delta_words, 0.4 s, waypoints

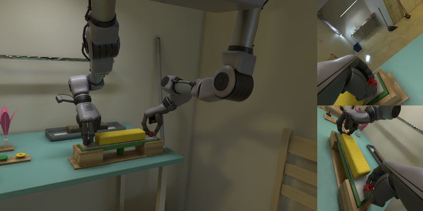R -8 340 1078, -5 100 7, -93 -7 36, 17, tips 14 31 123, 22 63 125, 5 63 125, -12 42 56, -28 39 51. L -248 339 931, 8 100 -3, -53 7 84, 17, tips 15 -30 124, 22 -63 126, 5 -62 125, -12 -42 56, -28 -40 51. Base. Camera 431, 1 20 98, 100 -7 0

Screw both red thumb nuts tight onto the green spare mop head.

R up 1 away 1 tipaway 0 close 13t501504499i500498499m500498499r500501499l500500500 L right 0 tipaway 0 close 13t501497499i500501499m500501500r500500500l500500500
